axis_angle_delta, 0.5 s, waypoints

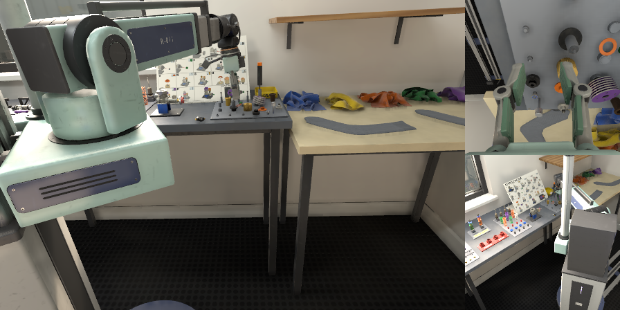R 517 338 932, 10 -6 -99, 49 87 0, 41. Base. Camera 68 -543 1161, 39 81 -44, 89 -45 -5

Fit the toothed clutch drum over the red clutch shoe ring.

position: 5.3 -5.4 -3.1; rotation: -0.48 -0.88 0.03 25.3
